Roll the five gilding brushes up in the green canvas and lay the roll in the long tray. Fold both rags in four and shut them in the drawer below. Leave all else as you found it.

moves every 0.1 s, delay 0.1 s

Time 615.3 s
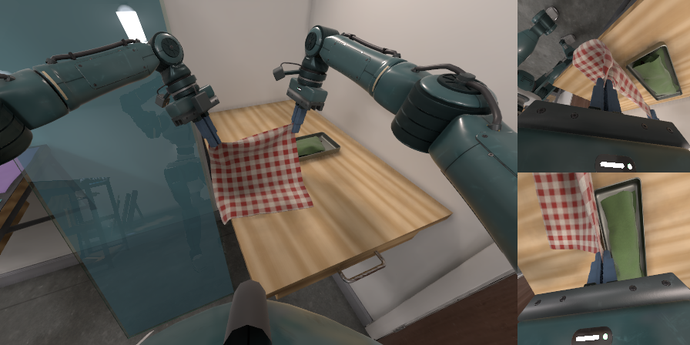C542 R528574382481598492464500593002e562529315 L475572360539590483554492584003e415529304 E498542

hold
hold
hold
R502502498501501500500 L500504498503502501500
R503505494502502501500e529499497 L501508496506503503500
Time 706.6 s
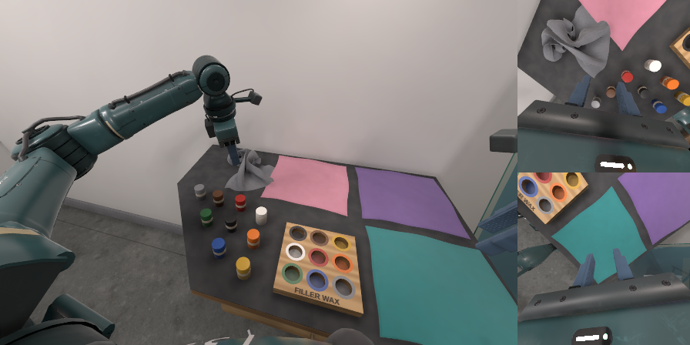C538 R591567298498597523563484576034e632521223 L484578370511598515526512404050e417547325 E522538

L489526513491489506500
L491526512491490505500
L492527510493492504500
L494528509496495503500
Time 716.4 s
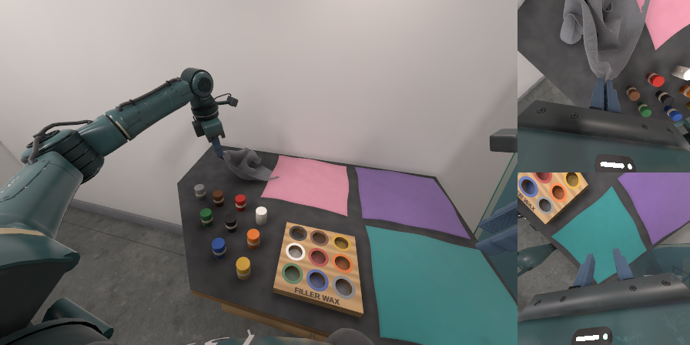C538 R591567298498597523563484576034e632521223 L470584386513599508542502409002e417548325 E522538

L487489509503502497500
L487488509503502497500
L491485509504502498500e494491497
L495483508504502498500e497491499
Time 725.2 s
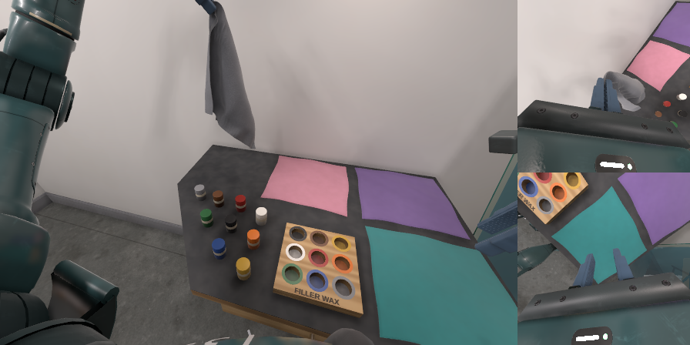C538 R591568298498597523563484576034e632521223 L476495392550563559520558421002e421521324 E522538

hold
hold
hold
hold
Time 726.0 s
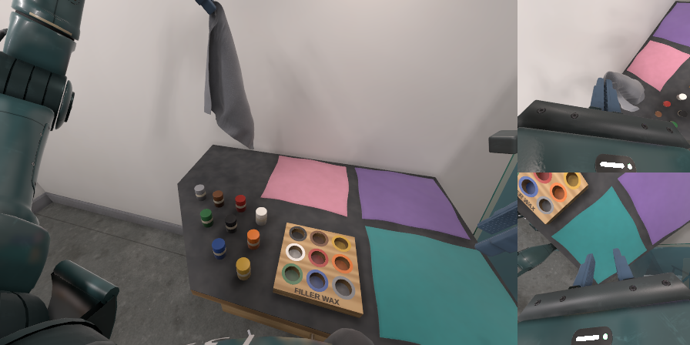C538 R591568298498597523563484576034e632521223 L476495392550563559520558421002e421521324 E522538

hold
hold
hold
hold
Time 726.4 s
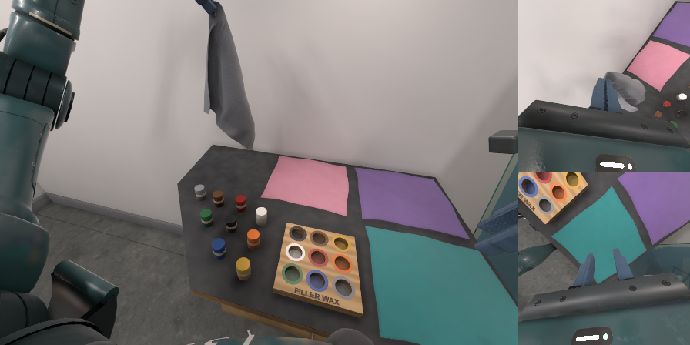C538 R591568298498597523563484576034e632521223 L476495392550563559520558421002e421521324 E522538

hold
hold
L504500496500499500500
L509500490501498500500e495499497
L514500484501497499500e496500498
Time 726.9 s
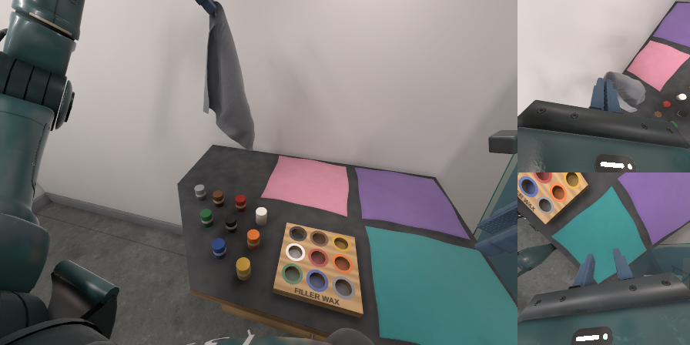C538 R591568298498597522563484576034e632521223 L477495391550563559521558421002e420521324 E522538

L516499480501496499500
L519499478501495499500
L520500477502495499500
L519500477502495499500
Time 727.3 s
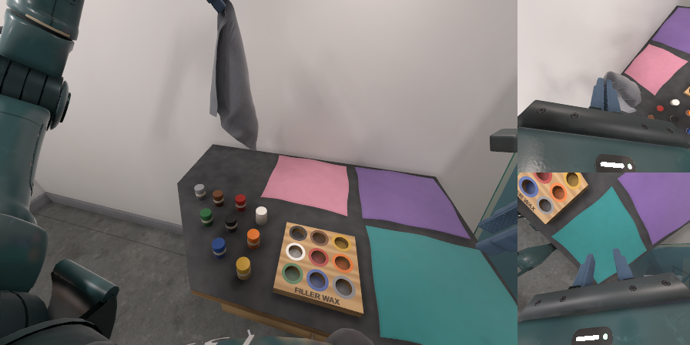C538 R591567298498597523563484576034e632521223 L484495383547561564527559424002e420520324 E522538

L518500478501495499500
L519500478501496499500
L520500477502496500500
L519500477502495500500
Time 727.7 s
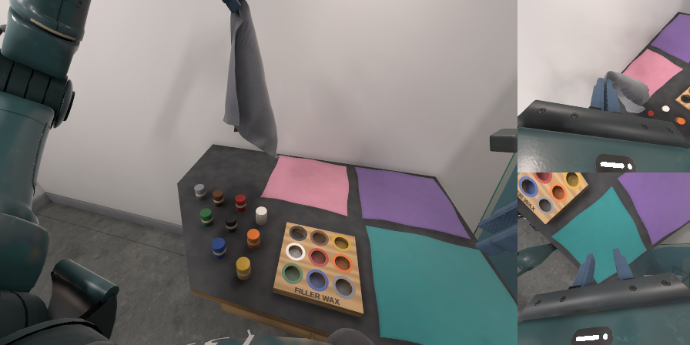C538 R591567298498597523563484576034e632521224 L492495373543559568533560427002e422519325 E522538

L519499478501495499500
L519500478501495499500
L519500478501495499500
L519500477502495499500e513488500
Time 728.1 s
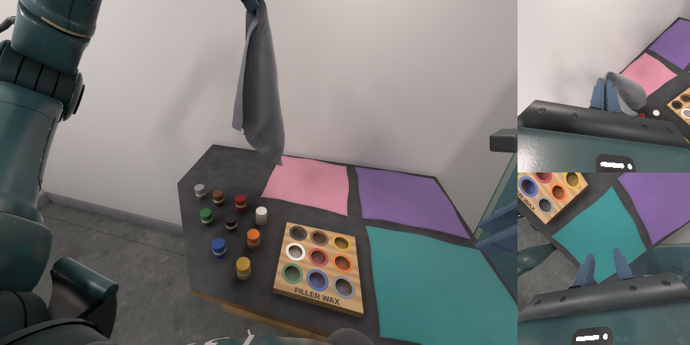C538 R591567298498597522563484576034e632521223 L501495364538557573539561431002e428516326 E522538

L519500477502495499500e514486499
L519499477501496499500e512482497
L519500478501496499500e509477493
L519500478501495499500e509475491
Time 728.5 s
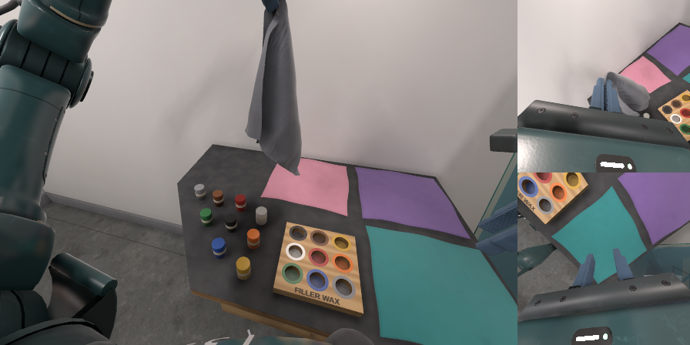C538 R591567298498597523563484576034e632521224 L509495354534555576544562435002e432509324 E522538

L519500478502495499500e512476491
L519499477502496500500e513474489
L517500478501496500500e512473486
L514500482501496499500e511479488
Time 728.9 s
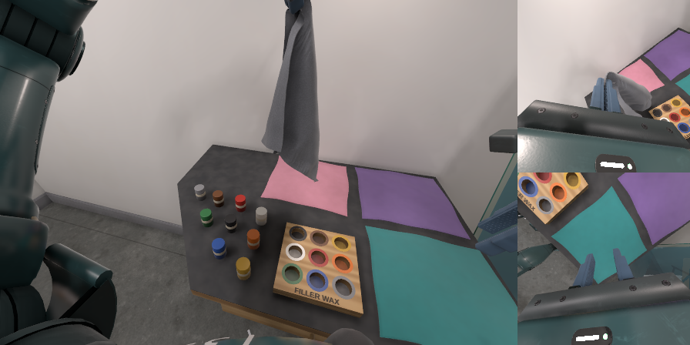C538 R591567298498597522563484576034e632521223 L517495345529553580549564440002e437498320 E522538

L511500488501497499500e509485491
L506500494e505491495
hold
hold
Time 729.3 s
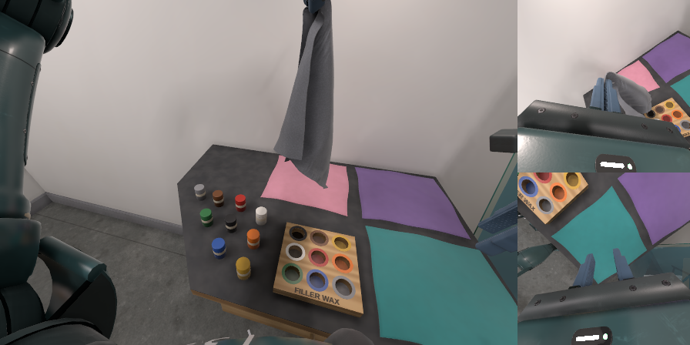C538 R591567298498597523563484576034e632521224 L521495340526552581552564443002e440494317 E522538

hold
L500500500
hold
B500498500
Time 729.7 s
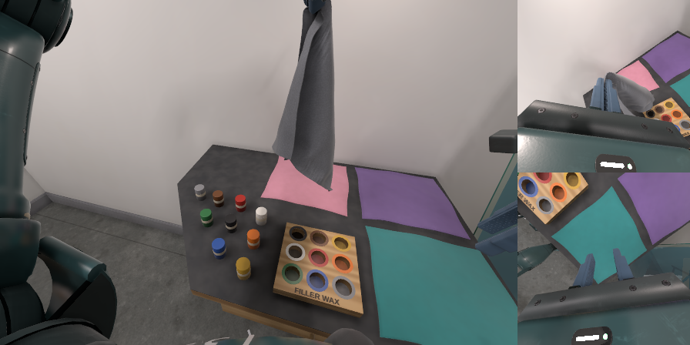C538 R591568298498597523563484576034e632521223 L521495340527552581551564443002e440494317 E522538

B499497500
B499495500
B499493499
B499492499
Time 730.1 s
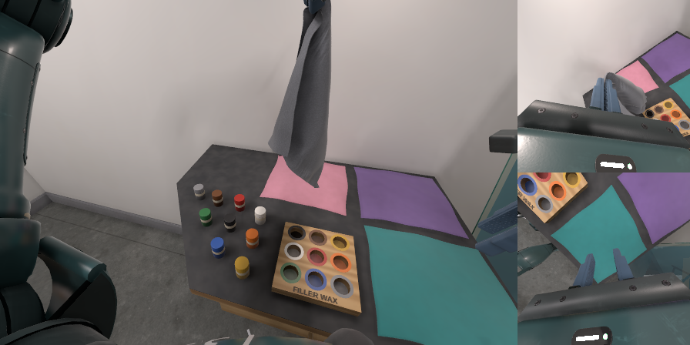C538 R591567298498597523563484576034e633521223 L521495340527552581552564443002e440494317 E522538

B499490499
B498489500
B498487499
B498486499
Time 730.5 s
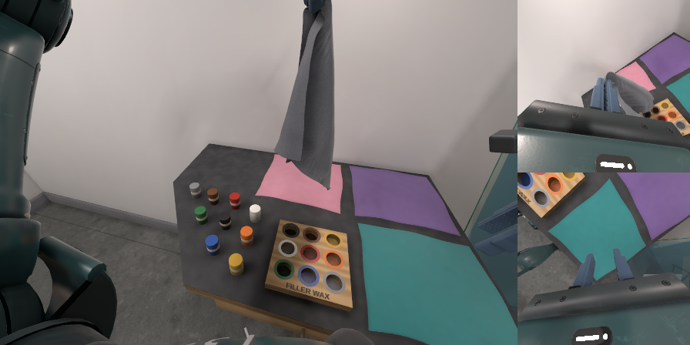C538 R591568298498597522563484576034e633521223 L521495340527552581551564442002e440494317 E522538

B498484499
B497483499
B497481499
B497480499
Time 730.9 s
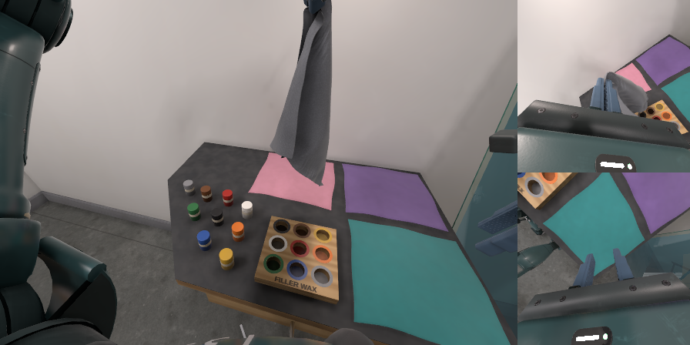C538 R591567298498597522563484576034e633521223 L521495340527552581551564442002e441494317 E522538

B497478499
B496477498
B496476498
B496475498
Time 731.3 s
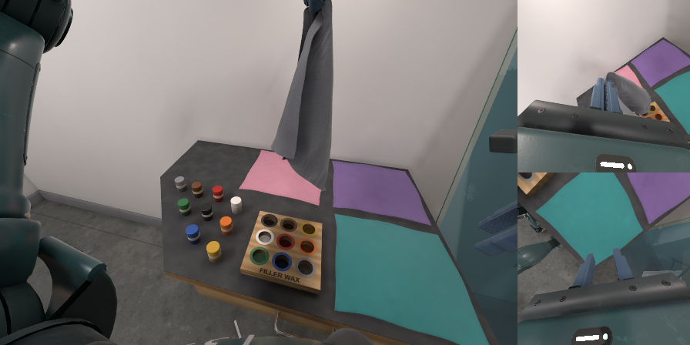C538 R591568298498597522563484576034e633521223 L521495340527552581551564443002e441494317 E522538

B496473498
B495471498
B495470498
B495469498
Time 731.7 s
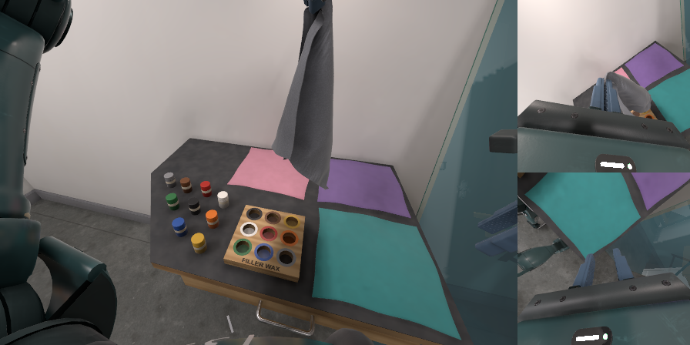C538 R591568298498597522563484576034e634521223 L521495340527552581551564443002e441494316 E522538

B495469498
B495468498
B495467498
B495465498
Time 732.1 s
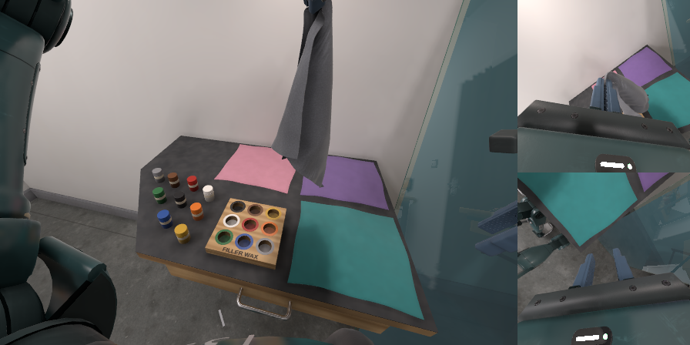C538 R591567298498597522563484576034e634521222 L521495340527552581552564443002e441494316 E522538

B495464498
B494463498
B494463497
B494462497
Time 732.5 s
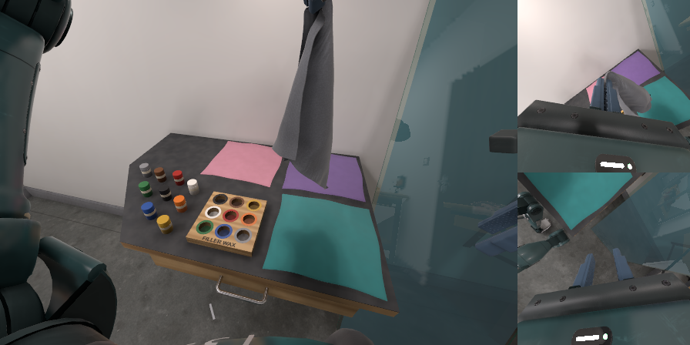C538 R591568298498597522563484576034e634521222 L521495340527552581551564443002e441494316 E522538

B494462498
B494461498
B494460497
B493459497
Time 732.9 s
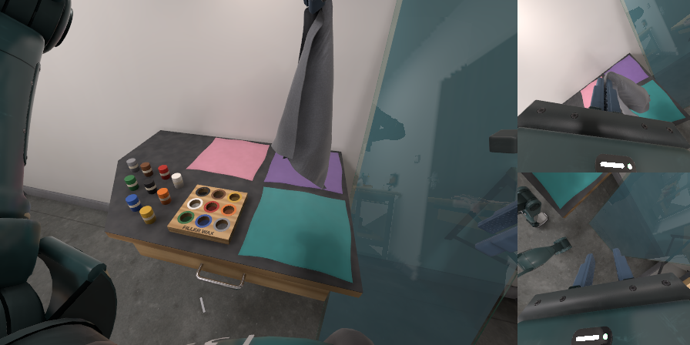C538 R591567298498597522563484576034e634521222 L521495340527552581552564443002e442494316 E522538

B493459497
B493458498
B494458497
B494458497
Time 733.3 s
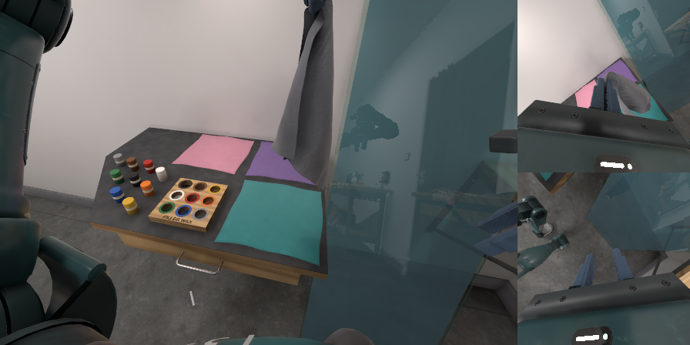C538 R591567298498597523563484576034e632521224 L521495340527552581551564443002e440494317 E522538

B494458497
B493458498
B493457497
B493456497
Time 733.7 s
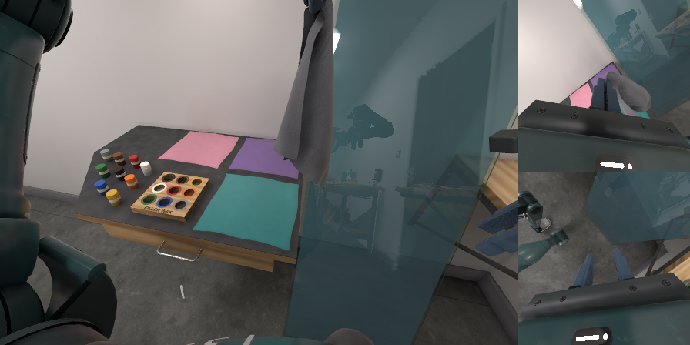C538 R591567298498597522563484576034e634521222 L521495340527552581552564443002e442494316 E522538

B493457497
B493458498
B494458497
B494457497
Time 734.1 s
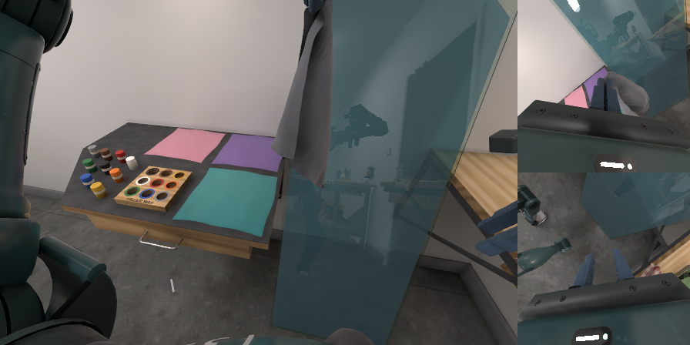C538 R590568298498597523563484576034e632521224 L521495340527552581551564443002e439494317 E522538

B493457497
B493458498
B493458497
B494459497
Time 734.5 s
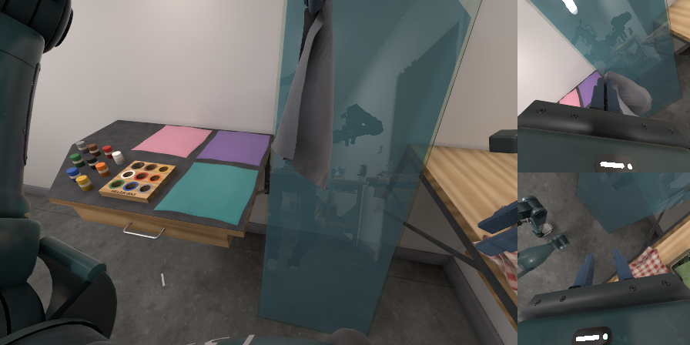C538 R591567298498597523563484576034e634521222 L521495340527552581552564443002e442494316 E522538

B494460497
B494460498
B494461498
B494461497
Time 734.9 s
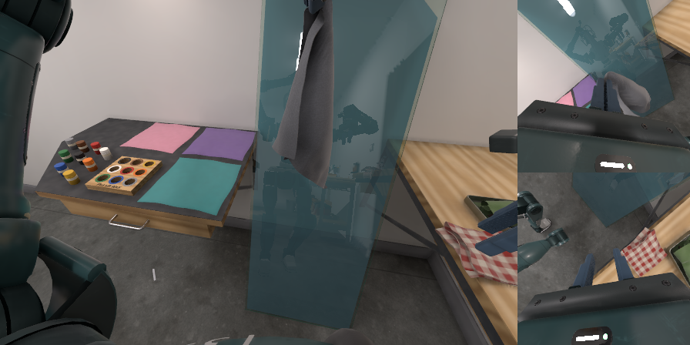C538 R591567298498597523563484576034e634521222 L521495340527552581552564443002e442494316 E522538

B494462497
B494462498
B494463498
B494463498
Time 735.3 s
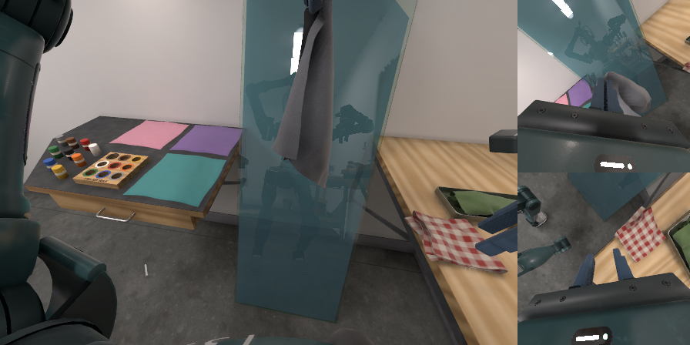C538 R591567298498597523563484576034e634521222 L521495340527552581552564443002e441494316 E522538

B494465497
B495466498
B495467498
B495468498
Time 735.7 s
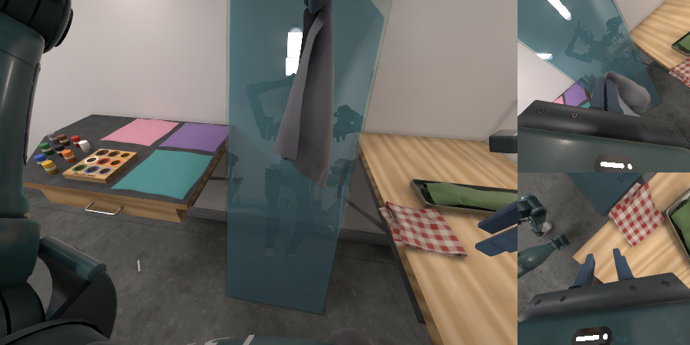C538 R591567298498597523563484576034e634521223 L521495340527552581552564443002e441494316 E522538

B495469498
B495470498
B496472498
B496473498
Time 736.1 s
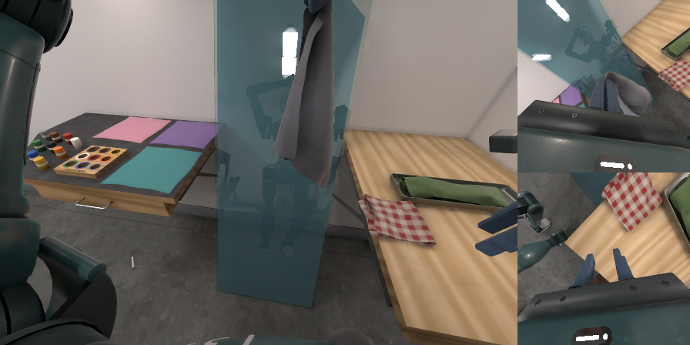C538 R591568298498597523563484576034e633521223 L521495340527552581551564443002e441494317 E522538

B496474498
B496475498
B496476498
B496478499
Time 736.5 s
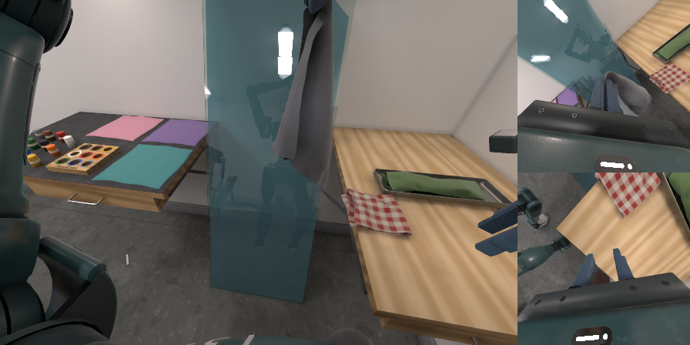C538 R591567298498597523563484576034e633521223 L521495340527552581552564443002e441494317 E522538

B497479499
B497481499
B497482499
B498484499
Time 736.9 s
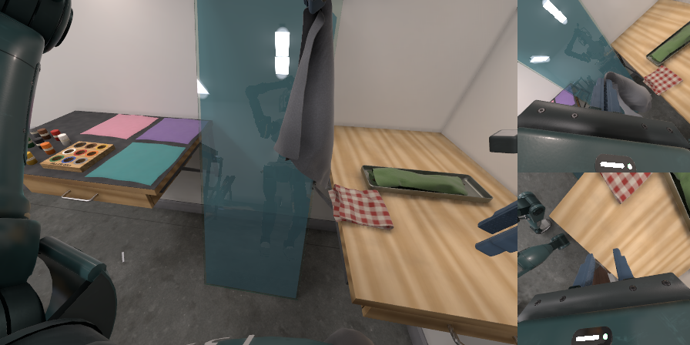C538 R590568298498597523563484576034e633521223 L521495340527552581551564443002e440494317 E522538

B498485499
B498487499
B498488499
B498490499
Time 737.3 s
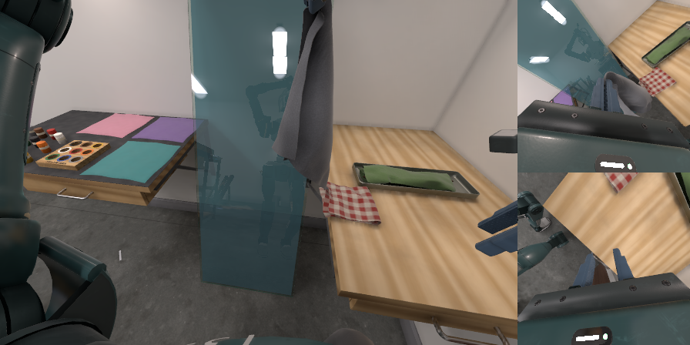C538 R591568298498597523563484576034e633521223 L521495340527552581552564443002e440494317 E522538

B499491500
B499493500
B499494500
B499496499
